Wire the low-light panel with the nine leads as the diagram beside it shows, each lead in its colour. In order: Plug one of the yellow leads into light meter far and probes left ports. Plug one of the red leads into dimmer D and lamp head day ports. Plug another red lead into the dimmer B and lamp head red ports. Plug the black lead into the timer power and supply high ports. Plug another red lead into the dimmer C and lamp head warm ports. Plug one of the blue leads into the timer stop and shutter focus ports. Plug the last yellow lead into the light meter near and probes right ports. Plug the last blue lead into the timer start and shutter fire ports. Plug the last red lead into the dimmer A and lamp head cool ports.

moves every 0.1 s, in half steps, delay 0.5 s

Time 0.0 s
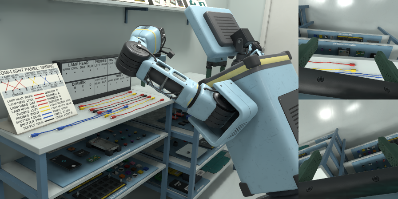C516 R582576596500600500430500428110e637539645 L504576568500600500430500429110e483538495

hold
R500496500e490510504 L500494500e496508504
R501484499e473524513 L500482500e489518511
R501470499e463524514 L500468500e487516518
R500456500e463512508 L500456500501500501500e491504517
R500446500e463504503 L501448499e496494518
R500446497e467494498 L501446499e500486517
R501456499501500501500e477486497 L500454500e501480513
R500460500e489478497 L500458500e504476510
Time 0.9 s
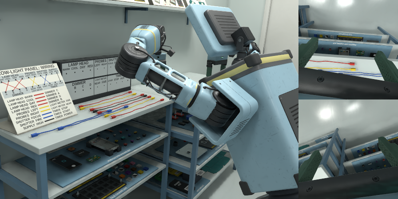C516 R582572596500600500430500428110e633543647 L504571568500600500430500429110e482540497

R500460500e496470496 L500460500e504476507
R500460500e501464496 L500462500e504476507
R500458500e506458494 L500458500e506470506
R500460500e509458494 L500460500e507464501
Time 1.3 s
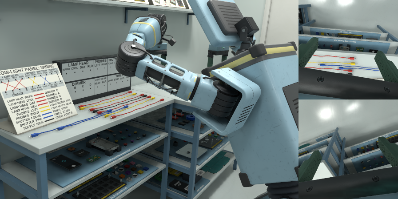C516 R582561596499600501430500428110e626541647 L504560567500600501430501429110e481537500

R499472501499500499500e511464494 L500472500e506464497
R499488501e511480497 L499488501499500499500e503478497
R499500501499500499500 L497502503
L499506501
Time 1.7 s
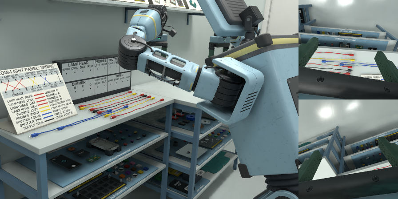C516 R582552596499600501430500428110e626536647 L504552568500600501430501429110e482533501

hold
hold
hold
hold
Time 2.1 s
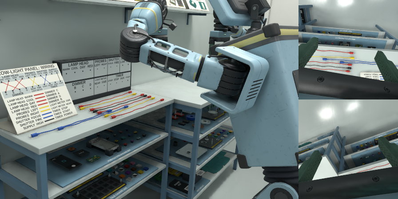C516 R582548596500600500430500428110e628529646 L504547568500600500430501429110e483527501

L501498501
L504500504501500499500
L508500509504498496500
L511502511507498493500e499500496
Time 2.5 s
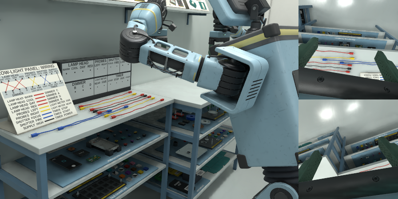C516 R582548596500600500430500428110e628529646 L504547568500600500430500429110e483527501

L515502513509498492500e499496493
L518502516510496490500e499496493
L521502519511494489500e499498493
L524500521511494486500e497502491
L528498523514492483500e497500491
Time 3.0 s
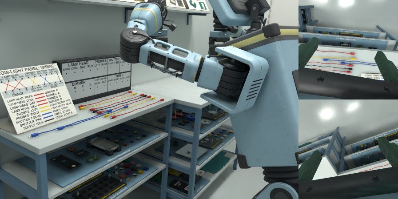C516 R582548596500600500430500428110e628529646 L505548569503600502430504428110e483527501

L531498526514490480500e497500491
L534494529517490477500e497498489
L538492530517490475500e496502487
L539488531519488473500e497498489
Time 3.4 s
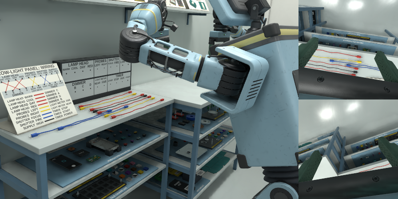C516 R582548596500600500430500428110e628529646 L509548573510599510434515427110e483526500

L539486531517486472500e496504487
L541478533519484468500e496502487
L541474533517482463500e496504487
L539468534516482462500e496500484
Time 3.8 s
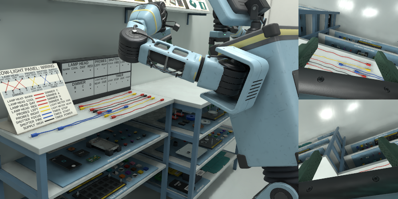C516 R582548596500600500430500428110e628529646 L517547579525594523443533425110e483526498

L537462534517480461500e497498486
L531458534517478458500e496502484
L527452533517478455500e496498482
L520450534514476452500e496502484
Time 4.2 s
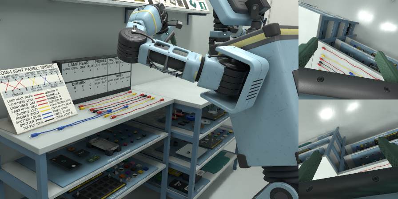C516 R582548596500600500430500428110e628529646 L526544586542582539462554425110e482527495

L510444533513474451500e496504484
L504440530514474449500e496500484
L494438528515472446500e496502482
L481440527513472445500e494504480
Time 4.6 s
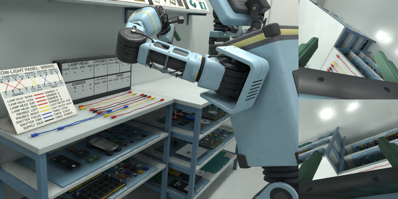C516 R582548596500600500430500428110e628529646 L533536593555564553489569429110e481526493

L469440525512472444500e496502484
L457442522510470442500
L448446518510468442500
L438452514510468442500
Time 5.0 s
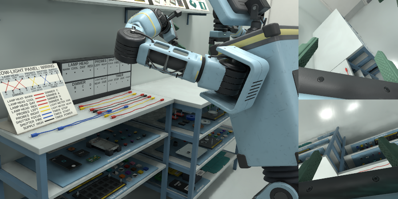C516 R582548596500600500430500428110e628529646 L535522601562531572535572440110e481526488

L429458508512468444500
L424466502510468445500
L419472495510466445500e499500482
L421480488510466448500
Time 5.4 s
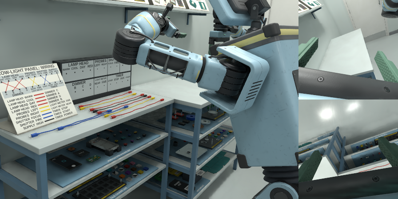C516 R582548596500600500430500428110e628529646 L528509606550499587574552457110e480527485

L424494482506466452500
L429506477500464458500
L437520473495462460500e503486480
L446534469488464465500e503490483
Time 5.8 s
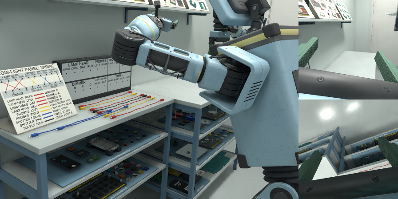C516 R582548596500600500430500428110e628529646 L512500607522476595597516481110e480527481

L452546466483466469500e503488480
L458554460479466473500e504486482
L464564457475468474500e504488484
L471570453472470477500e506486486
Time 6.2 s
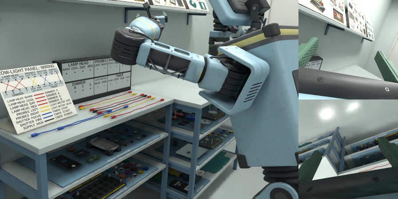C516 R582548596500600500430500428110e628529646 L495500603486472595598480508110e480525476

L476570448469470480500e504488484
L482574445468472481500
L488572442466476483500
L492566438466478486500
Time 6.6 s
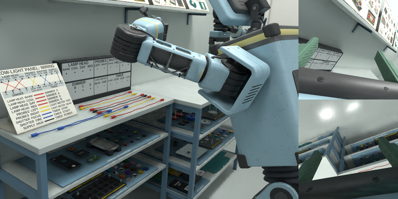C516 R582548596500600500430500428110e628529646 L485511595457492590585462537110e481523472

L498562438466478486500
L502558439466480488500
L505552439468484490500
L505546442470486490500
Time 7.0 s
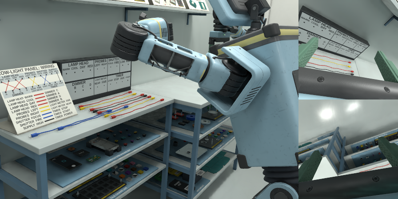C516 R582548596500600500430500428110e628529646 L480527583440519577568462563110e482521469

L507540445472488491500
L507534451475490494500
L507528456477492494500
L506522460480492494500
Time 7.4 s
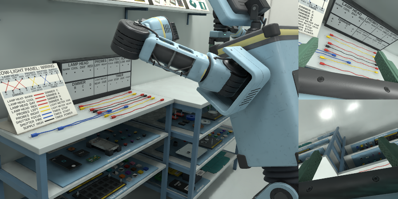C516 R582548596500600500430500428110e628529646 L479540570432541561555473579110e482519467

L506518466483494497500
L506514475487496498500
L504510482492496497500
L501506490496498499500
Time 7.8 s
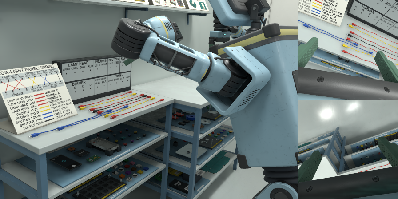C516 R582548596500600500430500428110e628529646 L481550557430557543546489588110e483519464

L500502497497500500500
hold
hold
hold
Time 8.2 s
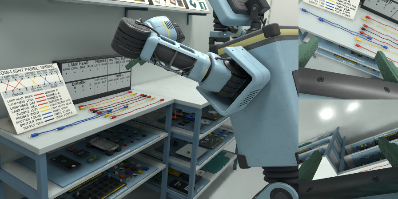C516 R582548596500600500430500428110e628529646 L482553550430563533542499591110e483518463

R500500497
R500502494497500500500
R499504490494500500500
R497506486492500500500e504500501
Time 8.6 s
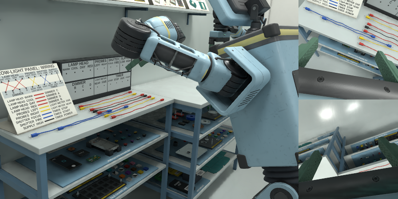C516 R582548596500600500430500428110e628529646 L482554549430564532542500591110e483518464

R496506479489500500500e506494500
R497506475486502500500e506496500
R497508469483502500500e508500503
R496508465480502500500e508500503
R496506462477504500500e507500501
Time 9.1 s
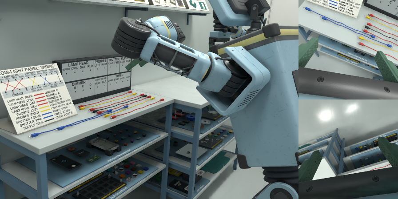C516 R581549594500600496430497428110e628529646 L482553549430564532542500591110e483518464

R496504456475506500500e508502503
R495504452472506500500e510498501
R493500450469508500500e510500501
R493496448466510497500e513502504
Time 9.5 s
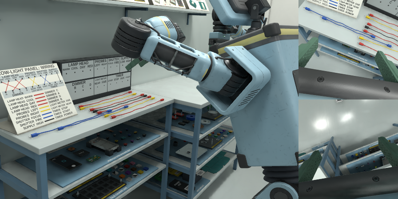C516 R581550587500599483429488430110e629528646 L482553549430564532542500591110e483518464

R492494446463512497500e511504503
R489488446463514497500e516500504
R485484448462518495500e514498503
R482478450459520495500e514502503
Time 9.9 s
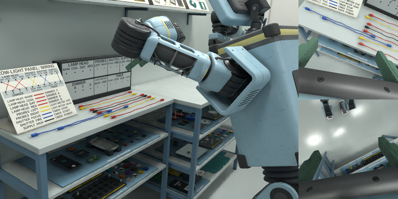C516 R579551577499593463426475438110e631528646 L482553549430564532542500591110e483518464

R478472452456522495500e518502504
R472470457456526493500e518500504
R466468466455530491500e517502503
R461464474455532491500e517502503
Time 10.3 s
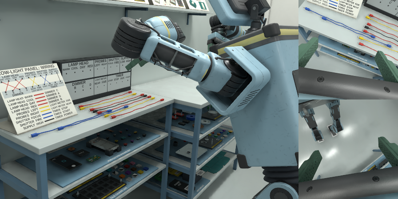C516 R577548565497579439419462456110e634528647 L482554549430564532542500591110e483519464

R455462483455534491500e517502503
R449462494455538488500e518504504
R443464508455542488500e516506502
R438468522455544488500e520502503
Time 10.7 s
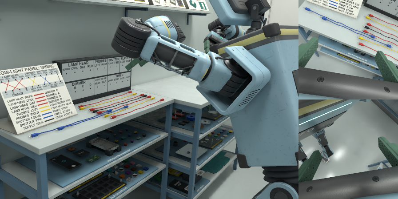C516 R571542555486555418411457486110e637528647 L482554549430564532542500591110e483518464

R435470533456546487500e518496502
R433474546459550487500e517498503
R436476558460552488500e517502503
R439482572463552488500e517500503
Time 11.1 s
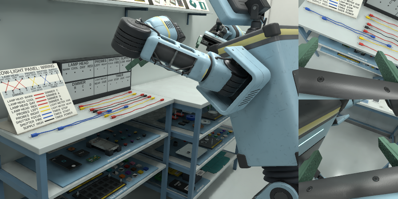C516 R560533554464528411409467526110e641529648 L482554549430564532542500591110e483518464

R443488582466552488500e516496502
R450492589469554488500e514492497
R458498594472556488500e514492497
R470502597475556489500e516492499
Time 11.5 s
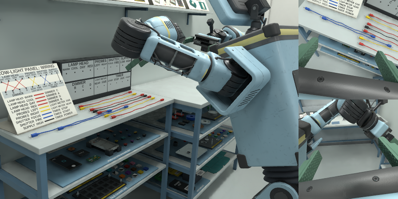C516 R545528564434506425425491565110e644528648 L482554549430564532542500591110e483518464

R480508599479554487500e514490497
R491514599482554484500e514490497
R501520598485552482500e511494497
R512522592487550482500
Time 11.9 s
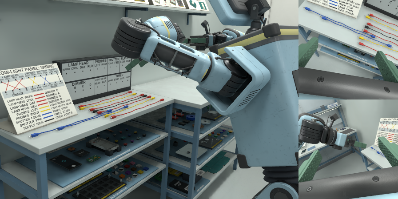C516 R534526583410498457457516589110e648527648 L482554549430564532542500591110e483518464

R522526585489548480500
R529534581492548477500e509488497
R538534575493544476500e509494497
R545534565493540476500e510490496
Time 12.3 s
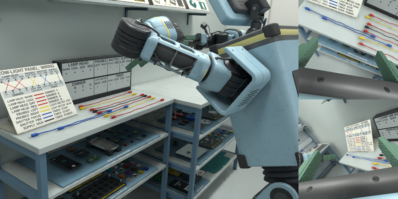C516 R531530605400507496499532595110e651526647 L482554549430564532542500591110e483519464

R551536557495538475500e510486496
R555536550496536473500e509490497
R558532544496534473500e506494497
R556530537496530473500e506492497
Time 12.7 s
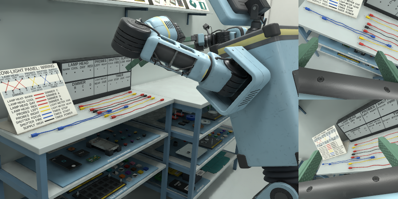C516 R538537623408524530537536586110e654523647 L482554549430564532542500591110e483518464

R558526530497528475500e506490497
R556522526499524476500e506494497
R554522520497522477500
R549518516499520479500
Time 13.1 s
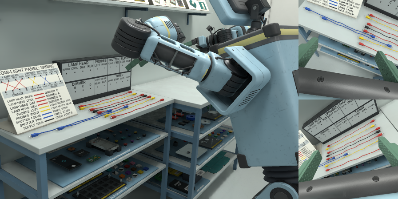C516 R550545635426542552565528570110e656522646 L482554549430564532542500591110e483518464

R545514512497516480500
R540512509497514483500
R535508507499512484500
R528508506500510486500
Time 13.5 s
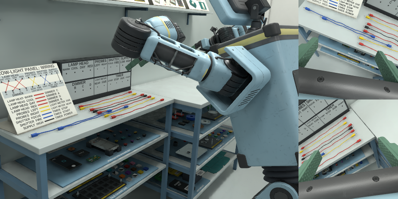C516 R563550641446555563581516556110e658520645 L482554549430564532542500591110e483518464

R521506504500508492500
R516504502500506494500
R510500501
R504500501500500497500
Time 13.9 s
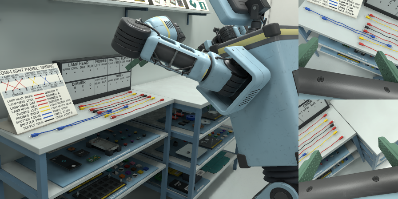C516 R572553643461562568588505547110e659519645 L482553549430564532542500591110e483518464

hold
hold
hold
B504499501
